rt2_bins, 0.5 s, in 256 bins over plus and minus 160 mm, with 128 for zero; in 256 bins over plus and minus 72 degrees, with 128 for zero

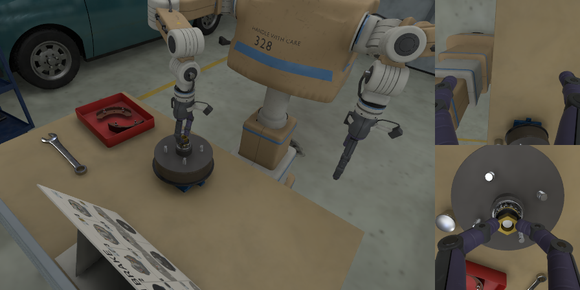R 425 -140 166, 0 -1 -100, 97 23 0, 18, tips 0 -18 146, 0 17 146. L 311 312 257, 0 -2 -100, 100 8 0, 126, tips 0 75 146, 0 -74 146. Base. Camera 976 299 744, -66 -37 -65, -55 83 8

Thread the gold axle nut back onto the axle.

0 128 127 128 128 128 111 249 128 120 131 128 138 133 128 128 128 128 128 128 0 128 128 128 128 128 128 128 128 128
